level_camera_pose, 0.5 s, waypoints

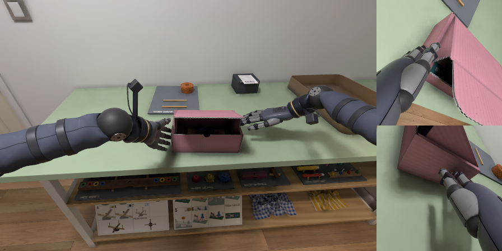R 283 448 540, -10 99 4, -91 -10 40, 30, tips 55 104 75, 27 143 97, 4 154 102, -18 145 97, -40 123 85. L -11 356 437, 93 34 15, 34 -62 -71, 30, tips 56 -104 74, 27 -144 96, 4 -153 102, -18 -145 98, -40 -123 85. Base. Head -3 36. Camera 1267, 0 59 80, 100 0 0
R571612385490599504409490540030t500500500i500500500m500500500r500500500l500500500 L497589359593534515534438429030t500500500i500500500m500500500r500500500l500500500 B500500500 E500500

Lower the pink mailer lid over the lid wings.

R572608390490599504409490539030t501500500m503501497r501499501l500499501 L495587357592535520538439430028t499500500i500502502m500499500l500501501
